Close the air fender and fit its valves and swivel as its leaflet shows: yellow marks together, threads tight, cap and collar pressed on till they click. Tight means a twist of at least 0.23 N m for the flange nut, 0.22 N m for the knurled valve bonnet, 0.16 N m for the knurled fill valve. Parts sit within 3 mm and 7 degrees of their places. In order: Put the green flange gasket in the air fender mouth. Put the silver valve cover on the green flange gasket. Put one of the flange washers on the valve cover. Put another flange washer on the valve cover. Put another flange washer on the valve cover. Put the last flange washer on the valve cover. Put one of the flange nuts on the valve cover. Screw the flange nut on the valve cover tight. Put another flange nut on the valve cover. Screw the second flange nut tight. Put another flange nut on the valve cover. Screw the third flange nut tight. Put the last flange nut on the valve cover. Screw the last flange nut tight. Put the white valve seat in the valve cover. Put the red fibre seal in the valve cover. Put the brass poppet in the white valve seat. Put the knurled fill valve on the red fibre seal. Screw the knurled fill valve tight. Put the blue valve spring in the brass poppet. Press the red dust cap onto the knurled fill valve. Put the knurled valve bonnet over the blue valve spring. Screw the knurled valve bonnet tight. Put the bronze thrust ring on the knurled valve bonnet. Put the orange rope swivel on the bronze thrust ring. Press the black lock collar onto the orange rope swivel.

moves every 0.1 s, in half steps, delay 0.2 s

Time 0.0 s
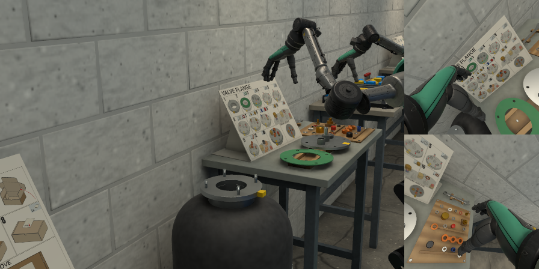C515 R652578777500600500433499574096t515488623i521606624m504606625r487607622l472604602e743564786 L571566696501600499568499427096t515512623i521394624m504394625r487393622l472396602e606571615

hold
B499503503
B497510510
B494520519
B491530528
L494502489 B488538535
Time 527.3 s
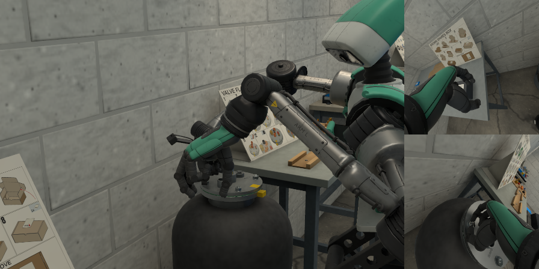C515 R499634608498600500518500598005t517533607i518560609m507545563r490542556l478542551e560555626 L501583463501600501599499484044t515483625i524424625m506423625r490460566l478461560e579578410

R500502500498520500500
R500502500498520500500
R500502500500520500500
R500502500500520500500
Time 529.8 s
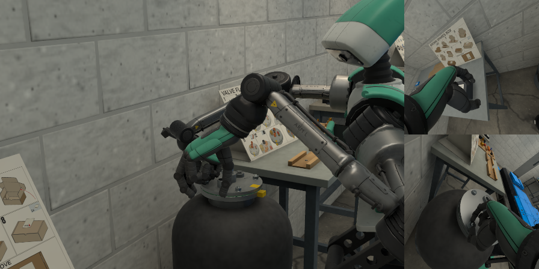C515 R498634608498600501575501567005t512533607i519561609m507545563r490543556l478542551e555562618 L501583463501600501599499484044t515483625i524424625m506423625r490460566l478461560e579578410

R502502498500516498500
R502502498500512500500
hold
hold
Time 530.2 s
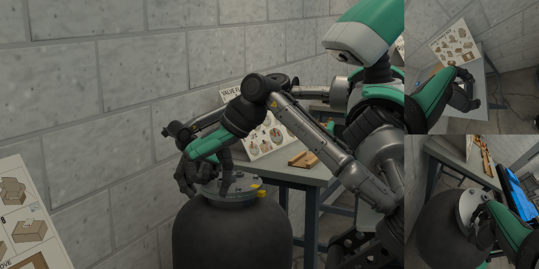C515 R498634608499600502580500560005t512533607i519561610m507545563r490543556l478542551e555563616 L501583463501600501599499484044t515483625i524424625m506423625r490460566l478461560e579578410

R502502498498508500500
R502502498498514500500
R502502498500516500500
R503502496500516500500t512526481
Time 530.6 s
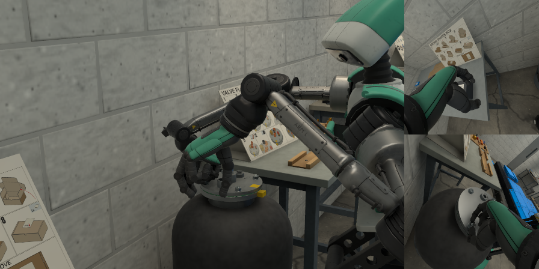C515 R498634608498600501582501557005t512533607i519561609m507545563r490543556l478542551e555564616 L501583463501600501599499484044t515483625i524424625m506423625r490460566l478461560e579578410

hold
hold
R503502496500508500500
R503502496500514500500
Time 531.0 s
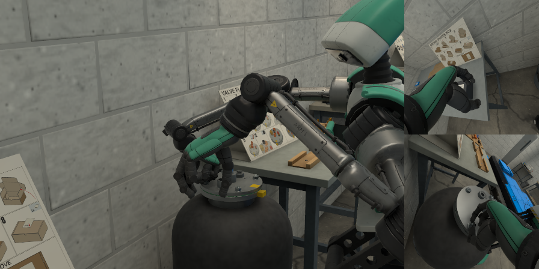C515 R498634608499600501587501550005t513533607i519561610m507545563r490543556l478542551e554565615 L501583463501600501599499484044t515483625i524424625m506423625r490460566l478461560e579578410

R503502496500516500500
R503502496500516500500
hold
hold
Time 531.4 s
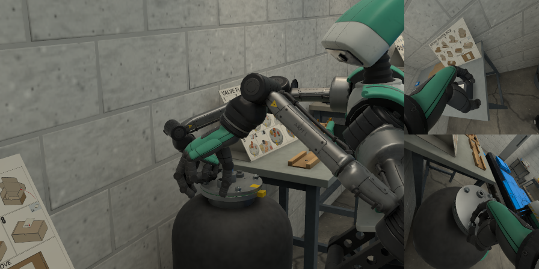C515 R498634608499600502590500544005t514533607i519561609m507545563r490543556l478542551e554565614 L501583463501600501599499484044t515483625i524424625m506423625r490460566l478461560e579578410

Rt509521487i503480486
Rt503508496i500492496
Rt500499500i500501500
Rt494497501i500503501
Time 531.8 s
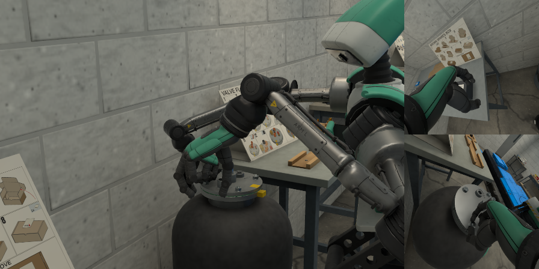C515 R498634608499600502592500540005t515532608i519560609m507545563r490543556l478542551e554566614 L501583463501600501599499484044t515483625i524424625m506423625r490460566l478461560e579578410

Rt495496501i500504501
Rt498497500i500503500
Rt499494500i500507499m500500502r500499501l500499501
Rt501495499i499507498m500499506r500500503
